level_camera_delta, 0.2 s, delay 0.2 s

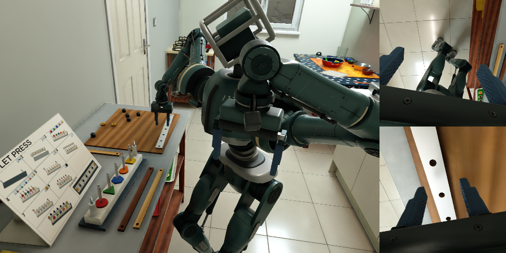R -133 668 1298, 0 100 -1, -100 0 10, 50. L 121 316 455, 0 100 0, -90 0 43, 110. Base. Camera 740, 1 47 88, 100 -3 0

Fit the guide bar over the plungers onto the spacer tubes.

R514519537501500500500
